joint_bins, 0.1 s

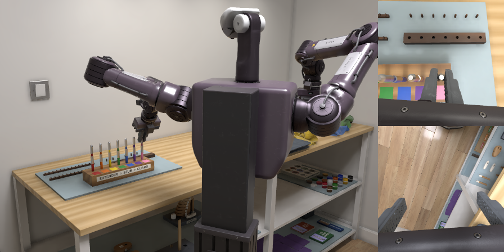R joints 141 25 -129 97 -72 43 153, 490 -150 278, 0 0 -100, 0 100 0, 110. L joints 41 117 -51 128 -65 -19 -14, 344 544 151, 29 44 -85, 83 -55 0, 10. Torso joints 721. Base. Camera -1082 -291 621, 89 38 -24, 39 -92 0

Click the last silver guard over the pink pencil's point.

128 128 128 128 128 128 128 255 128 128 128 128 128 128 128 56 128 128 128 128
